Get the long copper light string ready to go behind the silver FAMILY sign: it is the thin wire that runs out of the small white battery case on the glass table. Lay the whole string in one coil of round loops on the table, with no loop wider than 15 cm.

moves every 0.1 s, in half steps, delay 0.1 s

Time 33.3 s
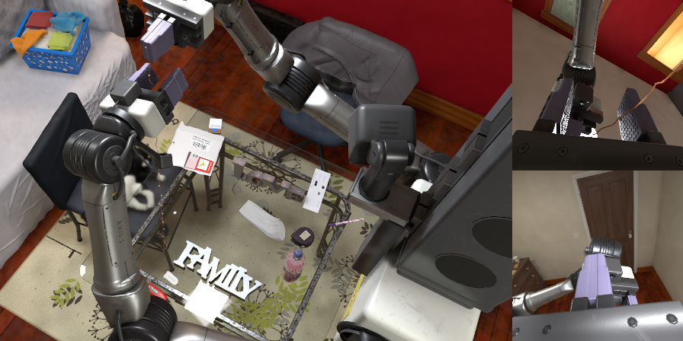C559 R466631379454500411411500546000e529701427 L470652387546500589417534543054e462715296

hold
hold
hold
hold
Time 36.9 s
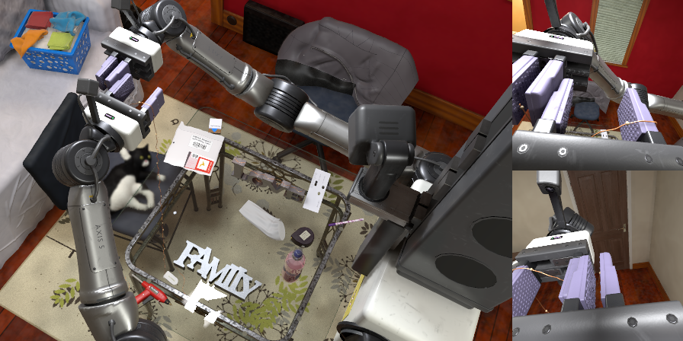C559 R440666392454500411411500546010e525717424 L458669394546500589589500454054e461709286

R509500519
R519500534
R525502545498500499526 L500502500
R529516541495500501500e514542524 L499504502495500492500
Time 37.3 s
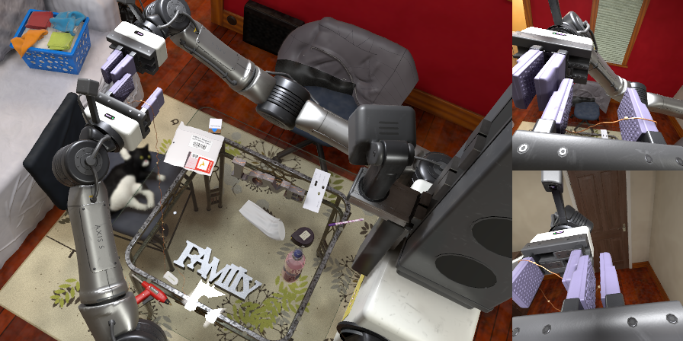C559 R444666398454500411411500546010e527718428 L458669394546500589589500454054e461709286

R532536524491500504500e515574523 L497508501490500482500
R534562501486500508500 L497514501482500464500
R536578486480500511500 L496524502473500447500
R536590475477498512500 L496534502461500428500
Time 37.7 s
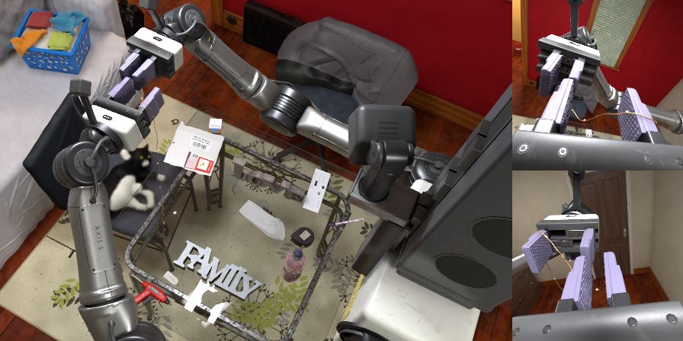C559 R451677400454489412411500546027e531739432 L458672394546500589585473455054e461709285

R538594471476498514500 L496538502453500414500
R538592471476500514500 L499534502457500419500e504472474
R537592473476500514500 L501528498466500436500e506456474
R532586470477498512500 L502518497477500456500e507458481
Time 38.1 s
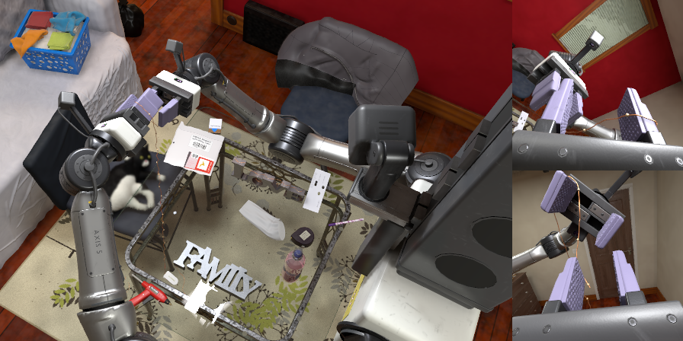C559 R459697394456469416411500547036e538767427 L457679394546500589554421471054e462704280

R525576469481498509500 L501510498486500473500e505474487
R509552461486498508500 L501504498e503486495
R491526453492500505500
R476508446 L500500500500500500500
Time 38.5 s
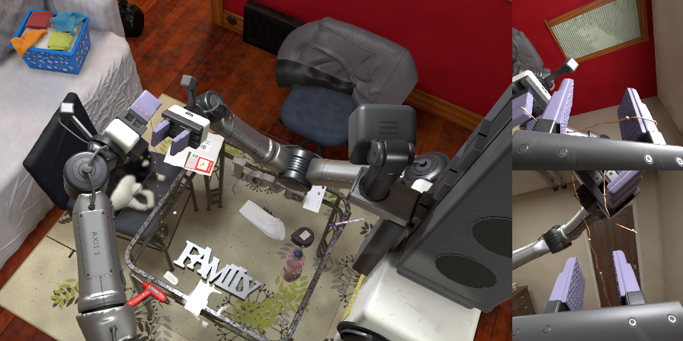C559 R461708386458458419411500546036e542781416 L458681394546500589544413477054e463700278

R475500448
R479498457
R486498473500500500464
R493500489
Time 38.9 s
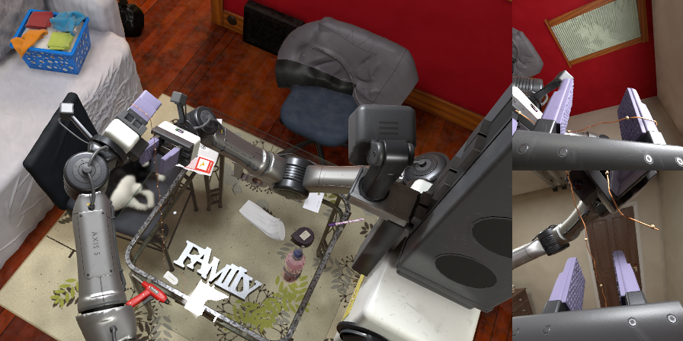C559 R457708378458458419411500546036e539780412 L458680394546500589544413477054e463700278

R498500496
hold
hold
hold
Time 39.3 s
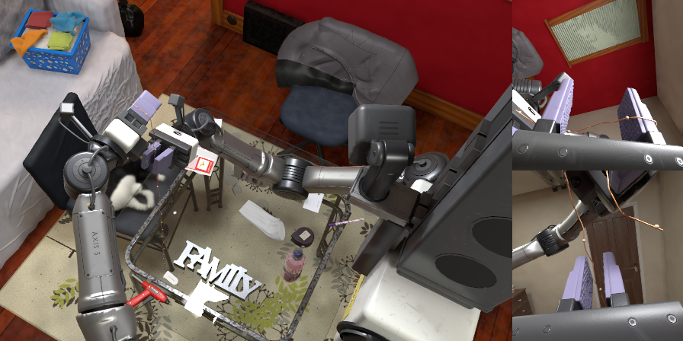C559 R456708377458458419411500546007e539780411 L458680394546500589544413477054e463700278

hold
hold
hold
hold
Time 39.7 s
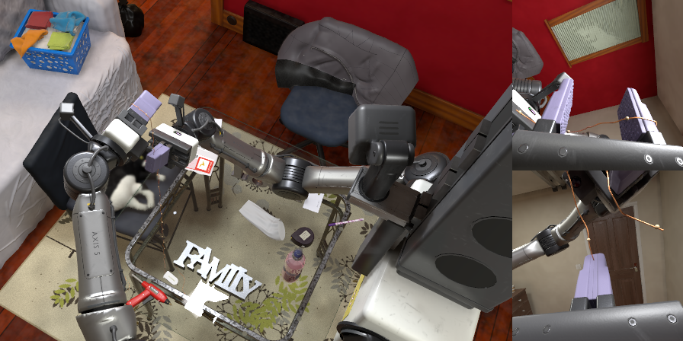C559 R456708377458458419411500546000e539780411 L458680394546500589544413477054e463700278

hold
hold
hold
hold
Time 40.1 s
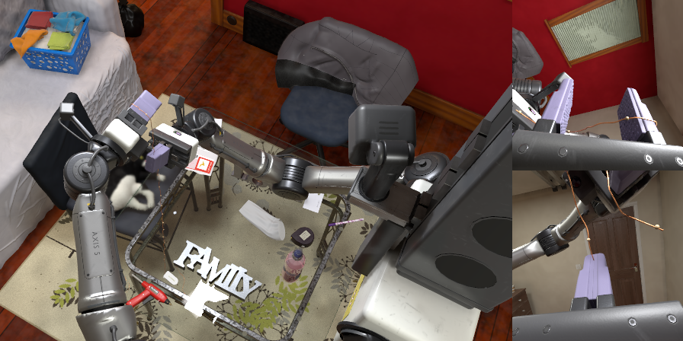C559 R456708377458458419411500546000e539780411 L458680394546500589544413477054e463700278

hold
R501500503500496500500 L506498497502500508500
R501500503501492503500 L516496493509500517500e503488488
R502500501502484504500 L528494480521500531500
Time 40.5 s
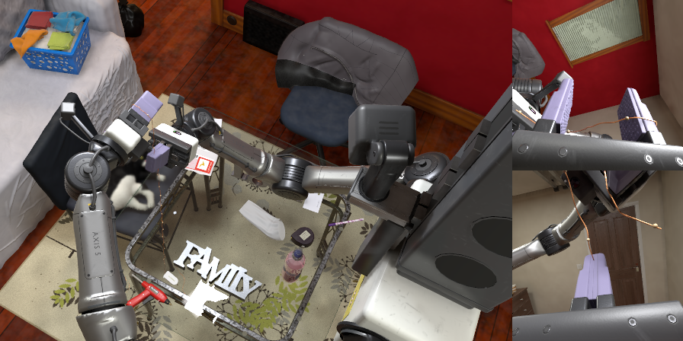C559 R456708378461458418410499544000e538779411 L459680393546500589549417474054e463699277

R503502499506478501500 L539496465536502545500
R504502500513470501500 L551504444554508558500
R504504500520464498500 L561514429569516568500
R504506500528466496500 L559534423575524577500
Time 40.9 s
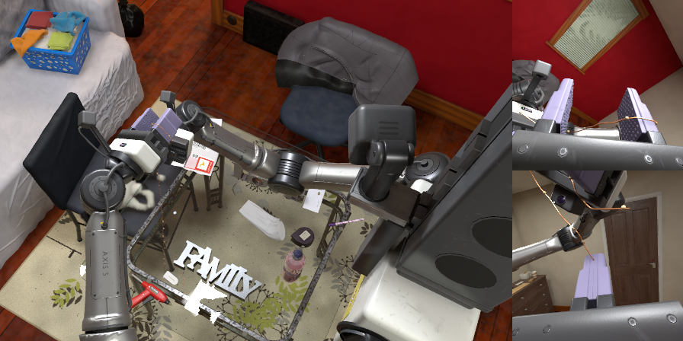C559 R457709377479465409403496524000e534772414 L470681383553489584573456448054e461712268

R505508503532470493500 L554552425573530580500
R506510506536478491500 L547570440564526584500e501594494
R504510505539484488500 L538584455556520586500
R503510506544492489500e490444529 L530596473551512591500
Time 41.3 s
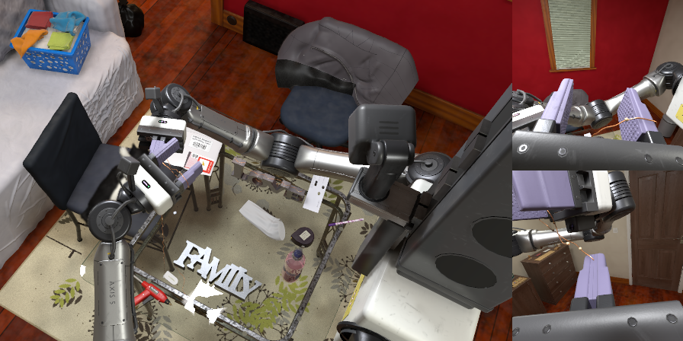C559 R458711378494490401400499506000e530759421 L480694370573492568566531432054e461731266

R500508507544500489500 L517600487547506593500
R500508507541508489500 L501600498547502593500
R500506507539516488500 L487598506547502593500
R500506507536524491500 L472594516548502591500
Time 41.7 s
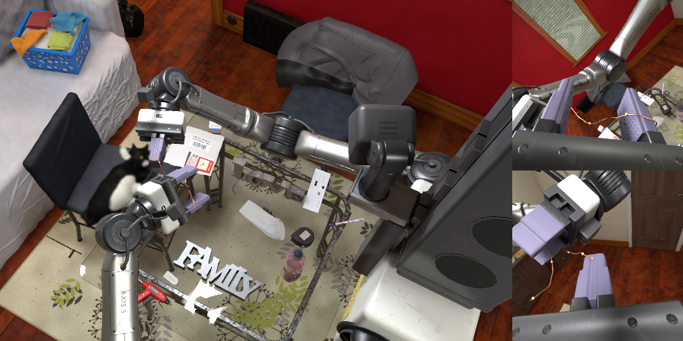C559 R458713380490521403401504511000e530749427 L481715369571519568524584451054e462738264

R500506507532530493500 L459584522548502591500
R499504506527536497500 L445574530547500593500
R498502503521538501500 L435560536548500591500
R498500503512540503500 L426544540548500591500
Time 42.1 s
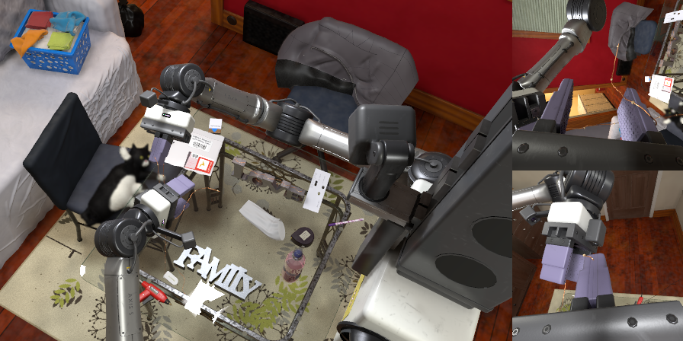C559 R458714381468540414407502536000e535747435 L470731375552536577462591483054e463744265

R498500503506542506500 L420528541548500591500
R497498501498542511500 L416508544548498591500
R496498500493542517500e525536512 L415490545550498592500
R496498500484538519500 L419470543550500592500
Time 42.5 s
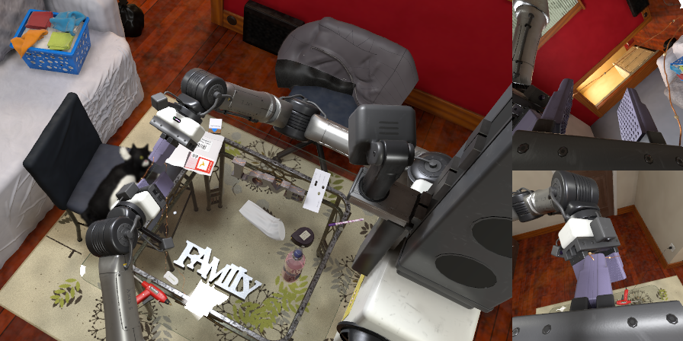C559 R457713381441537428422496562000e540751440 L453733384528534590413548509054e463749270

R495496497479532520500 L423456540550500592500
R495494497474526524500 L432436537550498592500
R496492495470520527500 L442424531551498591500
R494492494468512527500 L455410525551500591500
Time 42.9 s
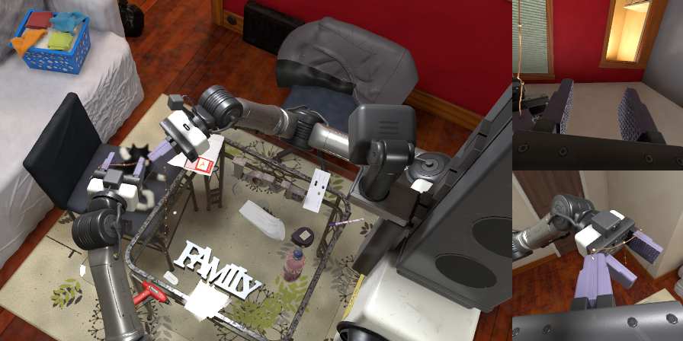C559 R457712381423513437436498577000e544763437 L438722391511513599403479514054e464753280

R494492494468506527500 L468404518548502591500
R495492492467496529500 L487396513548506591500
R497490494467488529500 L507398511547512593500
R499490495470482527500 L533402515540520598500
